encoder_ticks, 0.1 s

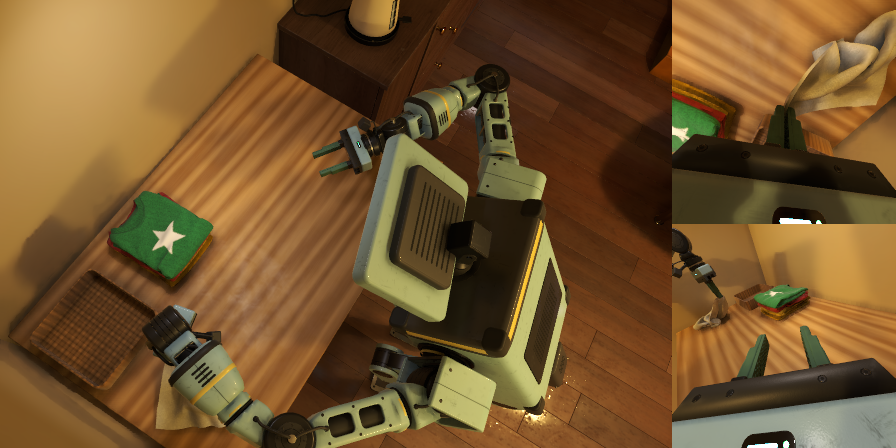R joints 114 76 -82 136 34 -22 55, 523 -179 179, 72 66 -22, 68 -74 0, 45. L joints 142 44 -101 68 104 -89 -152, 644 348 138, 8 -8 -99, -7 99 -9, 3. Torso joints 286. Base. Camera 348 463 1412, 6 -38 -92, -92 -38 10
3342,2909,1118,3594,2430,1803,2671,45,3658,2545,897,2822,3226,1036,315,3,286,0,0,2048

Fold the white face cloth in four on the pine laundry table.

3338,2909,1119,3593,2425,1804,2674,45,3672,2575,933,2853,3255,1047,364,0,287,0,0,2048
